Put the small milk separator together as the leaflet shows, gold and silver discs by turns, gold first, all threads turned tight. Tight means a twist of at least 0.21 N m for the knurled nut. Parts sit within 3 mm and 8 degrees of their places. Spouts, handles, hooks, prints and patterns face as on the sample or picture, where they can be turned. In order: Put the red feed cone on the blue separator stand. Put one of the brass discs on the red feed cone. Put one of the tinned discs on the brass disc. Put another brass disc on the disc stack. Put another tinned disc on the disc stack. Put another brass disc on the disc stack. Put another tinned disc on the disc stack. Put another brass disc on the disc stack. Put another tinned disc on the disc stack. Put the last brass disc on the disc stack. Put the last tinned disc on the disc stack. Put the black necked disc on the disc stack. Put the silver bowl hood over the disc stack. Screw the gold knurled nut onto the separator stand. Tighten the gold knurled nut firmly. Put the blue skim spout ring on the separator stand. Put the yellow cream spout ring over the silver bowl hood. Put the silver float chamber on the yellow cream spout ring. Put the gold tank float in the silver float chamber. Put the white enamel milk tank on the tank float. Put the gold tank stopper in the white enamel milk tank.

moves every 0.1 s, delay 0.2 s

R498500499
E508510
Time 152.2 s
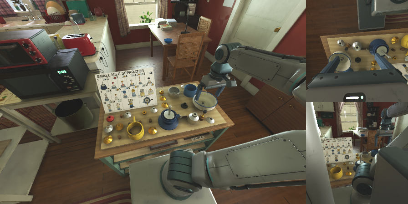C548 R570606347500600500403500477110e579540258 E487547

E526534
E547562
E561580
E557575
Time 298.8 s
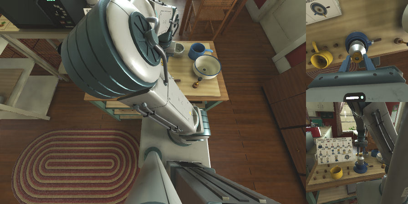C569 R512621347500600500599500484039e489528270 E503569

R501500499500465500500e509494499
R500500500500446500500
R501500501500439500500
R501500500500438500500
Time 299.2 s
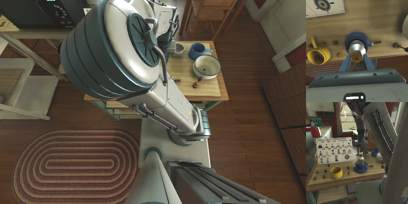C569 R512621347500600500599500516039e494525270 E503569

R500500500500437500500e550480506
R500500500500437501500
R501499501500438501500
R500500500500438500500
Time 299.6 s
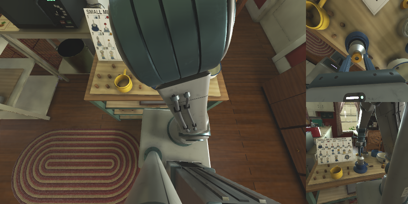C569 R512621347500600500539500592039e513517272 E503569

R499500500500438500500
R500500500500438501500
R500499500500438501500
R500500500500438500500
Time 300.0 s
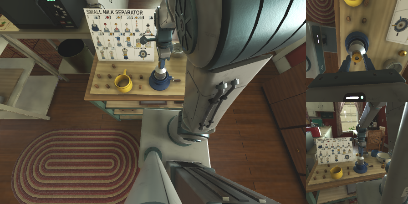C569 R512621347500600500462500593039e523515274 E503569

R500500500500438500500
R500500500499438500500
R500500500499438500500
R500500500500438500500e501500500
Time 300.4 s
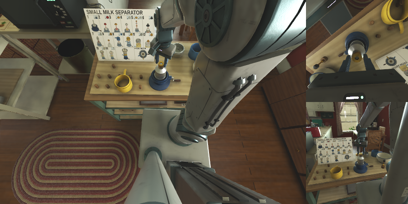C569 R512621347500600500404500529039e527514275 E503569

R500500500500437500500
R500500500500437500500
R501500500500438500500
R501499500500438500500
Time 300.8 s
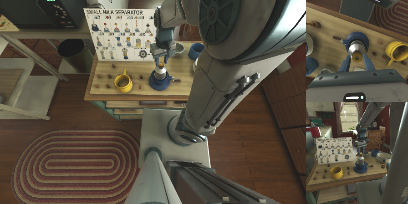C569 R512621347500600500418500443039e528514275 E503569

R500499500499438500500
R500500500499437500500
R500501500500437501500
R500500500500438501500
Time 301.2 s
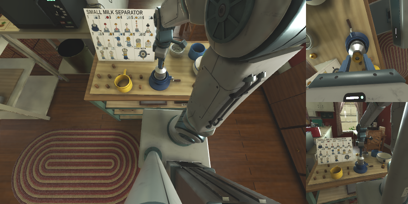C569 R512621347500600500493500400039e529514276 E503569

R500500500500438500500
R500500500500437500500
R500500500500437500500
R500499500500449500500
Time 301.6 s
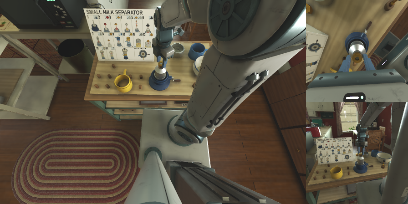C569 R512621347500600500581500441039e531514276 E503569

R500500500500473500500
R500500500500503500489
R500500500500534500500e496500499
R500500500500554500500
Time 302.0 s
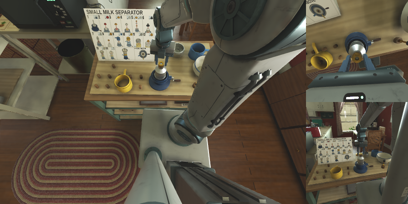C569 R512621347500600500599500483039e531514276 E503569

R500500500500562500500
R500500500500563500500
R500500500500562500500
R500500500500562500500
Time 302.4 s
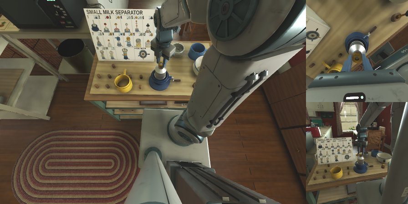C569 R512621347500600500560500420030e530514276 E503569

R500500500500563499500e495501498
R500500501500563499500
R499500501501563500500
R500500501501563500500
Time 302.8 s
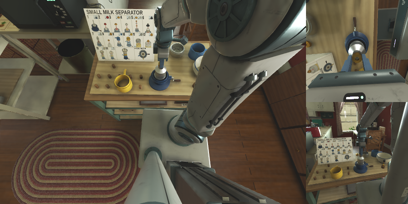C569 R512621347500600500475500403030e529514275 E503569

R500500501500562500500
R500500501500562500500e493500499
R500500501500563500500
R500500501500563499500
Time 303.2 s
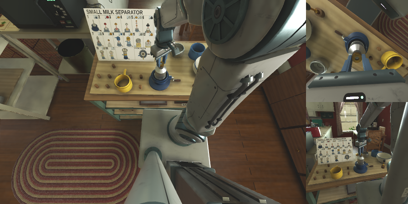C569 R512621347500600500409500459029e527514275 E503569

R501500501500562499500
R501500501501562499500
R501500501501563500500e491501497
R501500501501563500490
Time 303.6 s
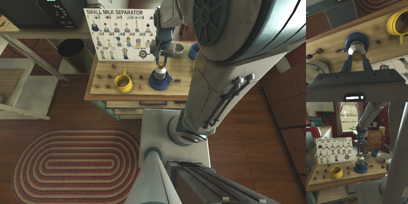C569 R512621347500600500411500545029e525514275 E503569

R501500501500562499490
R501500501500562499490
R501500501500563499500e479505495
R501500501500563499500
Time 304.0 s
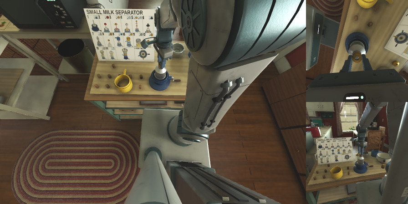C569 R512622347500600500491500600029e520515273 E503569

R501500500500563499500
R501500500500563499500
R501500500500563499500
R501500500500562499500
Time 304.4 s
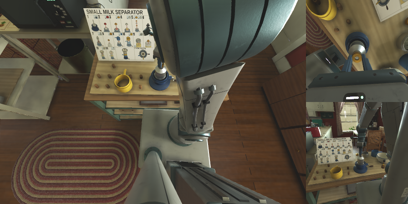C569 R512621347499600500573501569029e508518271 E503569

R501500500500562499500
R501499500500551499500
R501499500500529499500
R501500500500511499490
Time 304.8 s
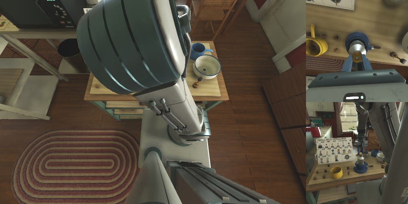C569 R512621347499600500600501501030e491527269 E503569

R500500500500504500490
hold
hold
hold
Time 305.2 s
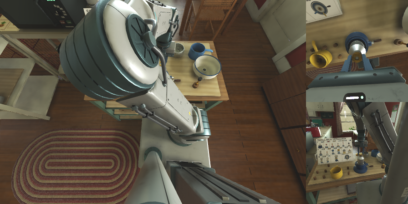C569 R512621347500600500599500486030e489528269 E503569

R500500500500502500514
hold
hold
R501500500
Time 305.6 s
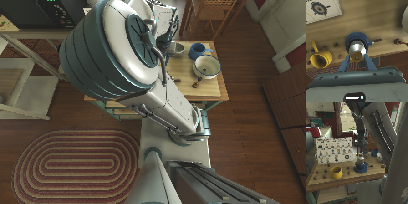C569 R512621347500600500599500485044e489528269 E503569

hold
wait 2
R502490501e493504499
R505481504500498500500e488507499
R512482511500488500500e492506509
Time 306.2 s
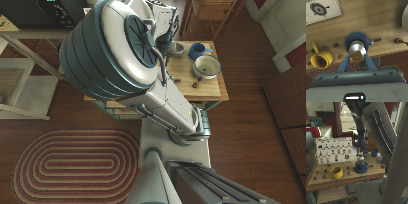C569 R512621347500600500599500484044e487529269 E503569

R521490517499477500500e506499521
R526497522499467500500
R527501522500461500500
R526503521500458500500e542482523
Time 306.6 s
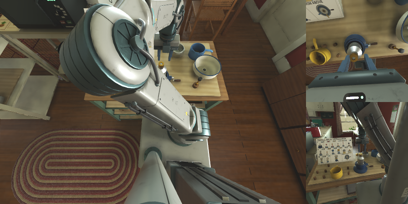C569 R519615354500600499599500513044e490528276 E503569

R525504521500457500500e539486523
R525505522501456501500e531492524
R525506521501457501500
R525507521500457500500
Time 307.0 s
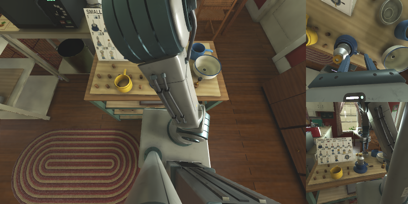C569 R529617361500600499578500562044e504523286 E503569

R526507521500457500500
R525508521500457500500
R525508521500457500500
R525508520500456500500
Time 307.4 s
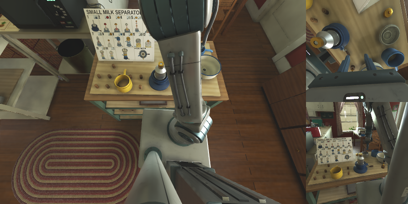C569 R539620370500600500528500596044e513524297 E503569

R525509520500456501540
R525509520500457501540e516509524
R525510521500457500540e515510523
R524510521501457500529e517510522
